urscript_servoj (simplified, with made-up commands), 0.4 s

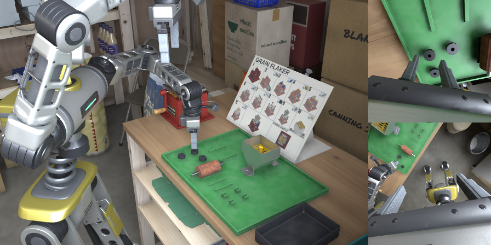R joints 157 -4 -119 61 -19 103 -125, 339 39 506, 0 0 -100, 0 -100 0, 110. L joints 57 77 -73 122 -105 80 56, 338 322 58, 0 0 -100, 19 -98 0, 42. Torso joints 449. Base. Camera 564 -904 817, -18 86 -48, 98 18 -5
right: servoj([2.7353, -0.0709, -2.0748, 1.0605, -0.3287, 1.8034, -2.1823])
right: rq_move(0)
left: servoj([0.9867, 1.3488, -1.2813, 2.1299, -1.8286, 1.3947, 0.9762])
left: rq_move(157)
set_torso([0.449])
set_base([0.000, 0.000, 0.0000])

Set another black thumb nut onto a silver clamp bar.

right: servoj([2.7357, -0.0721, -2.0745, 1.0561, -0.3284, 1.8069, -2.1829])
left: servoj([0.9936, 1.3183, -1.3985, 2.0813, -1.8919, 1.3001, 0.9853])
set_torso([0.448])
